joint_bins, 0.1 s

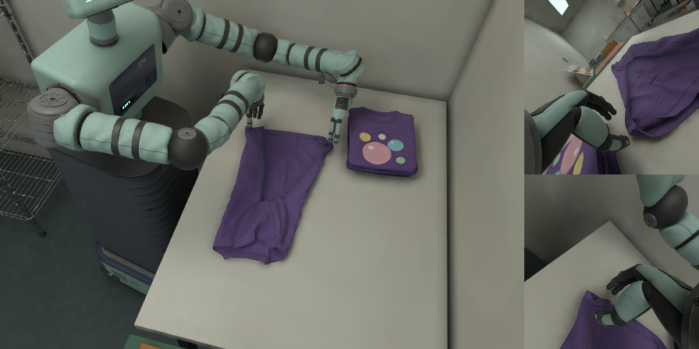R joints 97 10 -81 86 -111 63 163, 354 195 54, 2 -16 -99, -10 98 -16, 39, tips 12 14 104, 18 65 106, 3 65 105. L joints 52 43 -16 65 122 -98 -36, 595 246 54, 6 -21 -98, -23 95 -21, 40, tips 12 -13 105, 18 -66 106, 3 -66 105. Torso joints 223. Base. Camera 804 -663 1018, -27 55 -79, 90 44 0

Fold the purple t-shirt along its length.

127 131 130 130 129 127 127 133 128 128 128 128 128 128 128 128 128 129 129 127 130 128 127 131 137 128 128 128 128 128 128 128 128 128 128 128 128 128
